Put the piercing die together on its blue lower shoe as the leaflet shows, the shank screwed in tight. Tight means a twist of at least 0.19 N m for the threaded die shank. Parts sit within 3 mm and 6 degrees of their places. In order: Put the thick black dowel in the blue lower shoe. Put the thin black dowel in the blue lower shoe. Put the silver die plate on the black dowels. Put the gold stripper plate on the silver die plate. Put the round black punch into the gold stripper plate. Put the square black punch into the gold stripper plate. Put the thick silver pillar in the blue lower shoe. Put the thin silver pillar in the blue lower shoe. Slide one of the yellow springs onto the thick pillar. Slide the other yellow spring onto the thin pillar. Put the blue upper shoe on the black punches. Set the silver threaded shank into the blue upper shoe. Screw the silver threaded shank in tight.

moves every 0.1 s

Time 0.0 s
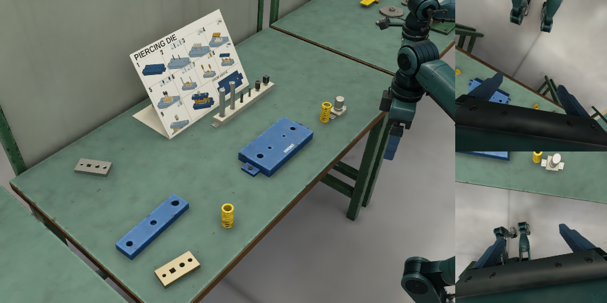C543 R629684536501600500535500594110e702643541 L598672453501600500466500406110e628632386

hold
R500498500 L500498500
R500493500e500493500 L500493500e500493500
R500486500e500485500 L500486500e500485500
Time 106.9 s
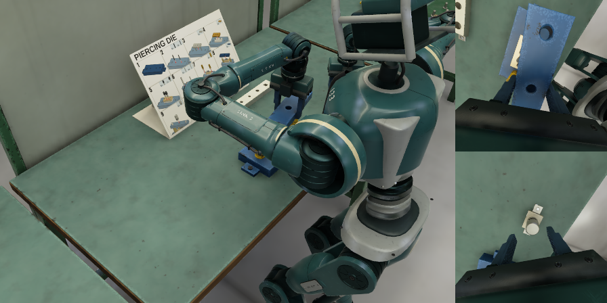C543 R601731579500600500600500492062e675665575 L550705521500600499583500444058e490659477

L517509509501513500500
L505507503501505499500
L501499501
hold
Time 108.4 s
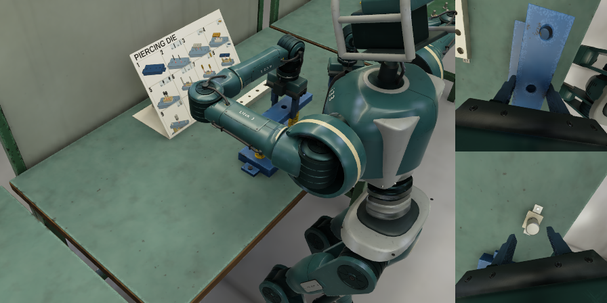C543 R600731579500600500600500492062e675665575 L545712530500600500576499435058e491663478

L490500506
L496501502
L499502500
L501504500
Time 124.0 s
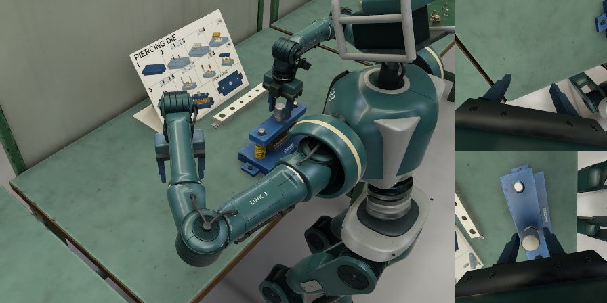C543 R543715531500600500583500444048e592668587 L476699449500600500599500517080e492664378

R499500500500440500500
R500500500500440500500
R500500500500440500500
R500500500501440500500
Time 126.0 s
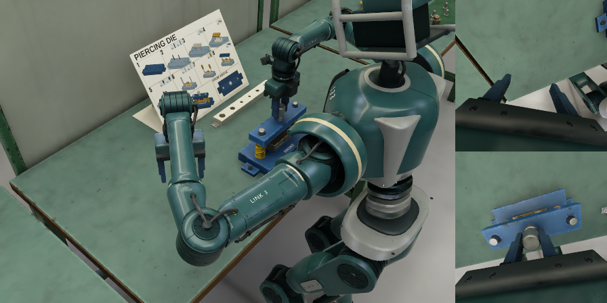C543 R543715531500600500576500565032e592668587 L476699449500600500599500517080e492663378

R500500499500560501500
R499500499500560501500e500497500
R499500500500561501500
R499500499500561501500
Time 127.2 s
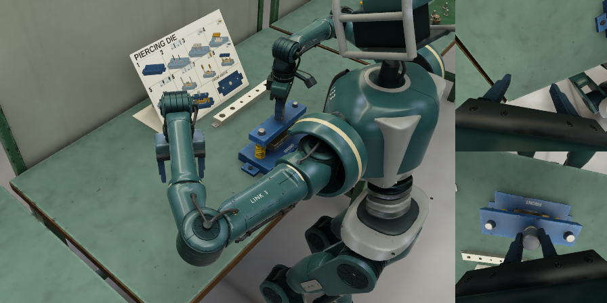C543 R543715531500600500459500409032e592667587 L476699449500600500599500517080e492663378

R499500500500560500500
R499500500500560500500e499495500
R499500500500561500500
R499500500500561500500
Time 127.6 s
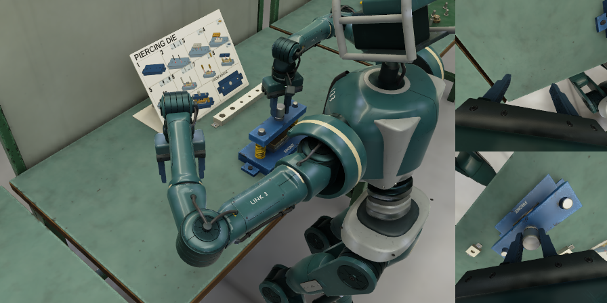C543 R543715531500600500403500475032e592666587 L476699449500600500599500517080e492664378

R499500500500560501500
R500500500500547500500
R500500500500523500500
hold
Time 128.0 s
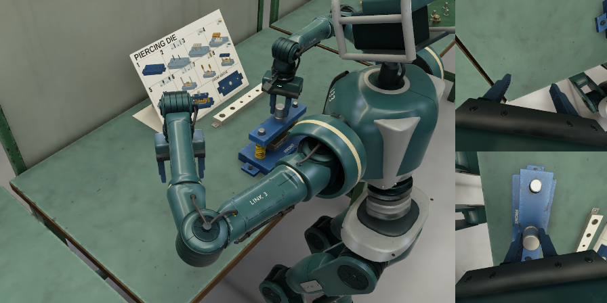C543 R543715531500600500408500538032e592666587 L476699449500600500599500517080e492664378

hold
R500500500500500500517
hold
hold
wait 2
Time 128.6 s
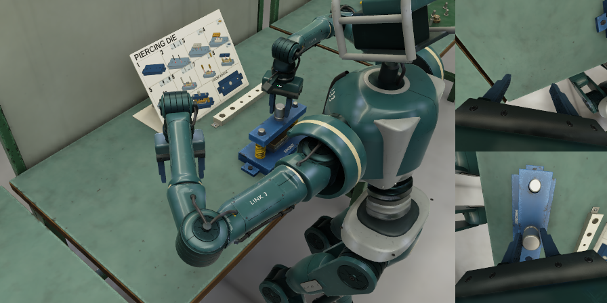C543 R543715531500600500408500539037e592666587 L476699449500600500599500517080e492664378

hold
R500500500500496500500
R500500500500475500500
R500500500500453500500
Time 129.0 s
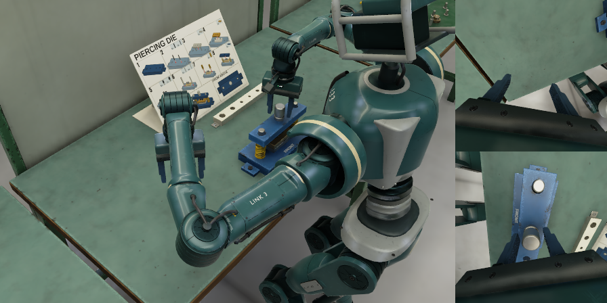C543 R543715531500600500403500524049e592666587 L476699449500600500599500517080e492664378

R500500500500442500500
R500500500500440500500
R500500500500440500500
R500501500500440500500e500497500
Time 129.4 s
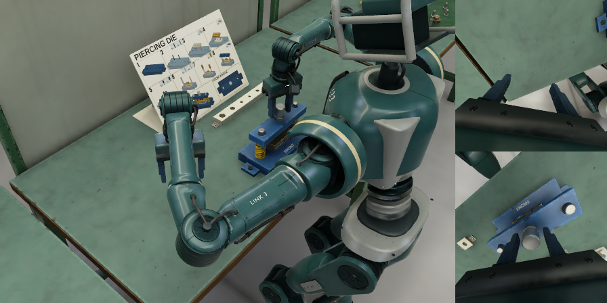C543 R543715531500600500419500441049e592667587 L476699449500600500599500517080e492664378

R500501500500440500500
R500500500501440500500
R500499500501439500500
R500500500500440500500
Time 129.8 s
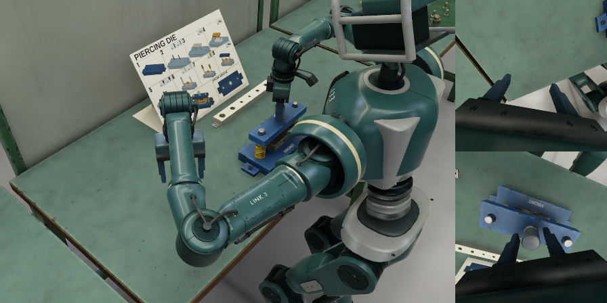C543 R543715531500600501485501401049e592667587 L476699449500600500599500517080e492664378

R500500500500440500500
R500500500500440499500
R500500500500440499500
R500500500500440500500
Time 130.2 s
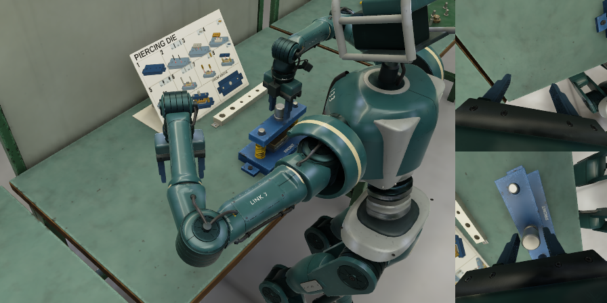C543 R543715531500600500568500427049e592668587 L476699449500600500599500517080e492664378

R500500500500440500500e500497500
R500500500500439500500 Le501497499
R500500500500439500500
R500500500500440500500
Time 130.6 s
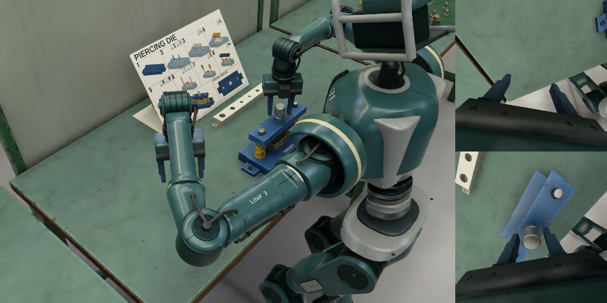C543 R543715531500600500600500508049e592667587 L476699449500600500599500517080e492663378

R500501500501440499500
R499500500501440500500
R500500500500440500500
R500500500500444499475
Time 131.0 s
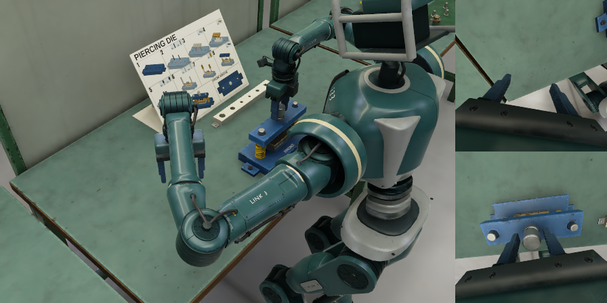C543 R543715531500600500556500583049e592668587 L476699449500600500599500517080e492664378

R500500500500464499500
R500500500500487500500
hold
hold
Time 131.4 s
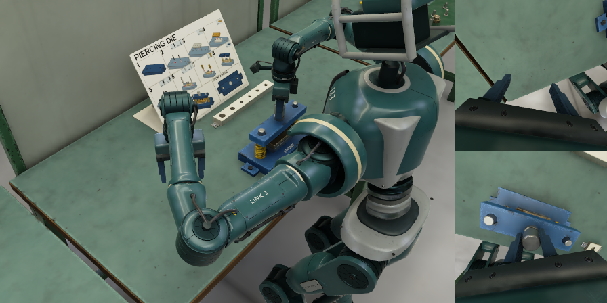C543 R543715531500600500516500599032e592668587 L476699449500600500599500517080e492664378

hold
R500500500500504500500
R500500500500525500500
R500500500500548500500
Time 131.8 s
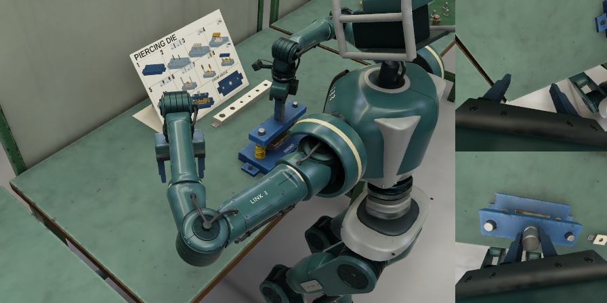C543 R543715531500600500541500591032e592668587 L476699449500600500599500517080e492664378

R500500499500558500500
R500500499500560501500
R500500499500561501500
R500500499500560501500
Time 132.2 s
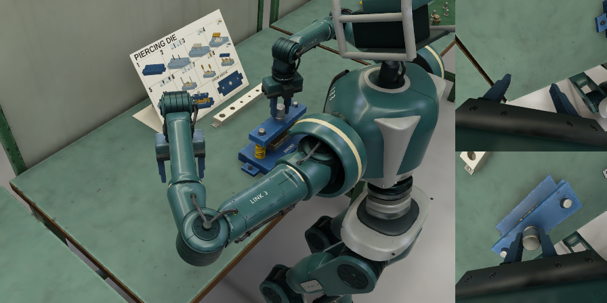C543 R543715531500600500597500525032e592668587 L476699449500600500599500517080e492664378

R499500499500560501500
R499500499500560501500e500496500
R499500499500560501500
R499500499500561501500
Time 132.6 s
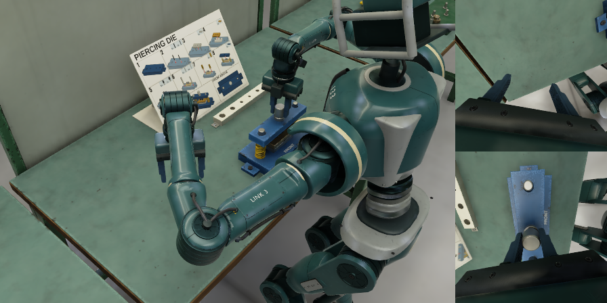C543 R543715531501600500580499440032e592668587 L476699449500600500599500517080e492663378

R499500499500560501500
R499500499500560501500
R499500499501560501500
R499500500501561501500e499495500
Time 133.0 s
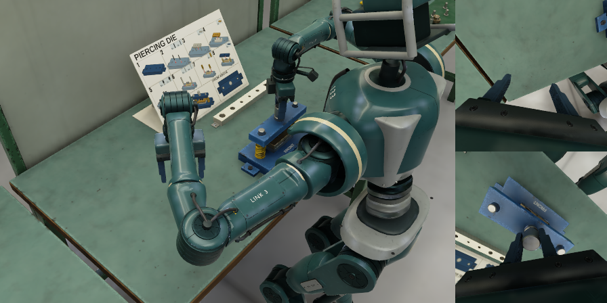C543 R543715531501600500503500400032e592668587 L476699449500600500599500517080e492663378

R499500500501560501500
R499500500501560501500
R499500500501560501500
R499500500500561501500
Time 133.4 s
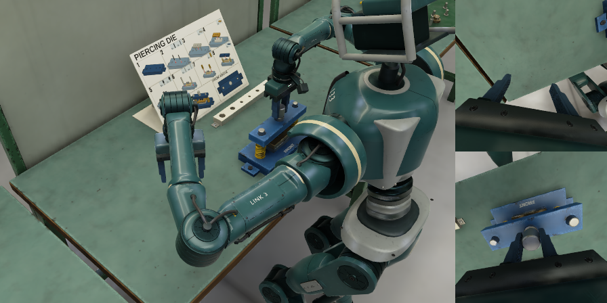C543 R543715531500600500424500435032e592667587 L476699449500600500599500517080e492664378

R499500500500561500500
R499500500500561500500
R499500500500560501500
R499500500500556501500
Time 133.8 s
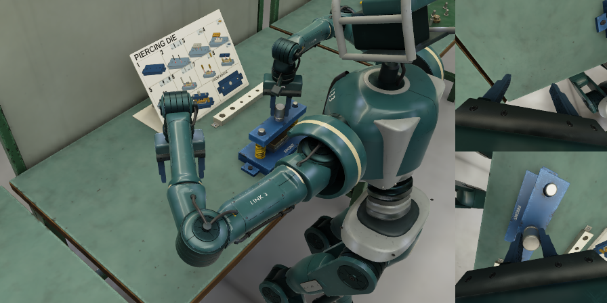C543 R543715531500600500400500508032e592667587 L476699449500600500599500517080e492664378

R500500500500535500500
R500500500500513500500
hold
hold
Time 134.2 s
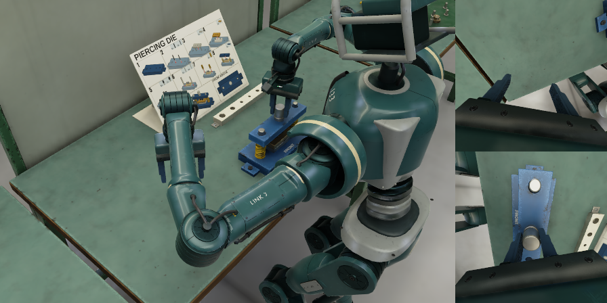C543 R543715531500600500408500539032e592667587 L476699449500600500599500517080e492664378

R500500500500500500516
hold
hold
hold
